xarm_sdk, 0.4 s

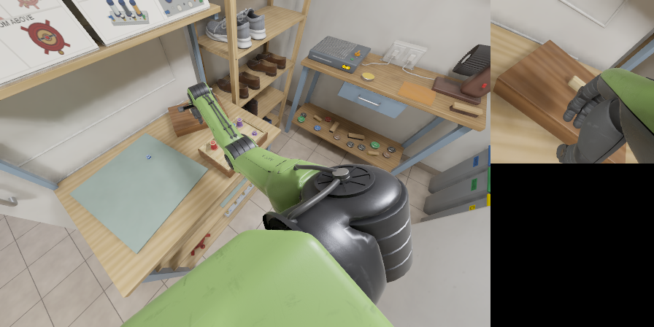R 727 -216 984, 0 -1 -100, 99 -13 0, 29, tips 15 25 124, 24 69 126, 7 69 125, -10 40 66. Base. Camera 106 -41 1546, 43 -31 -85, -59 -81 0
arm.set_servo_cartesian([726.9, -215.5, 984.2, -179.9, 0.5, 82.5])
arm.set_gripper_position(259)
arm.move_thumb(15.0, 24.6, 124.0)
arm.move_index(24.1, 69.1, 125.6)
arm.move_middle(6.7, 68.7, 125.2)
arm.move_ring(-9.7, 40.1, 65.9)
base.move(0.0, 0.0, 0.0)

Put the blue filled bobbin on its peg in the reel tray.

arm.set_servo_cartesian([727.1, -215.5, 985.2, -179.9, 0.5, 82.5])
arm.set_gripper_position(263)
arm.move_thumb(15.1, 24.7, 124.0)
arm.move_index(24.1, 69.0, 125.6)
base.move(0.0, 0.0, 12.4)
